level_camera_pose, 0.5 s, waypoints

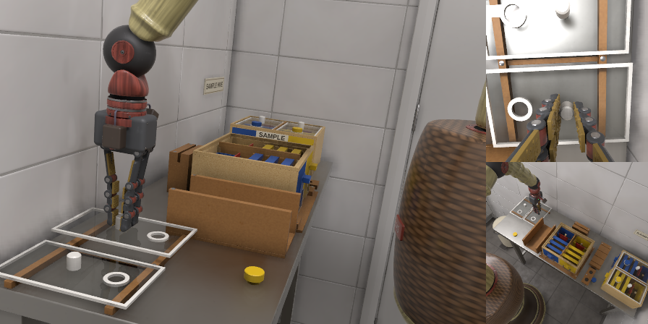R -179 303 767, 0 100 0, -97 -1 26, 19. Base. Camera 349, 3 24 97, 99 -11 0
R455576442500600500403499526019 B500500500

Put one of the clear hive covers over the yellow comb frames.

R460551450500600500403500526011
